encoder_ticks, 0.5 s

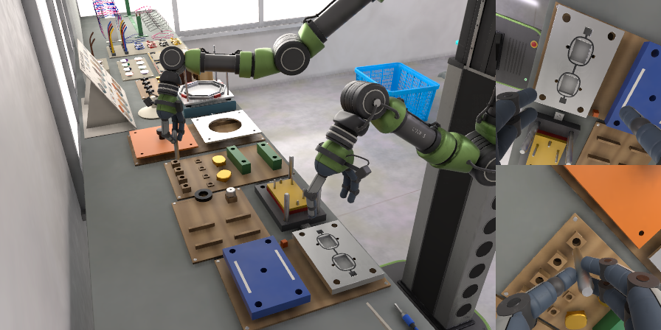R joints 18 42 53 32 -82 112, 707 -381 112, -6 -8 -99, -65 -75 10, 3, tips 0 -9 145, 12 11 146, -12 10 146. L joints -13 -2 127 -18 -88 -157, 467 164 166, 0 0 -100, 97 26 0, 87, tips 0 53 145, 12 -51 147, -12 -51 147. Torso joints 686. Base. Camera 884 830 737, -28 -81 -52, -94 34 -3
2255,2527,2654,2407,1116,3317,3,0,-9,145,12,11,146,-12,10,146,1899,2020,3496,1849,1042,259,87,0,53,145,12,-51,147,-12,-51,147,686,0,0,2048

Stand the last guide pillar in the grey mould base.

2169,2309,3032,2347,1055,3546,0,0,-2,142,12,4,143,-12,4,144,1899,2021,3496,1849,1043,259,88,0,53,145,12,-51,147,-12,-52,147,686,0,0,2048
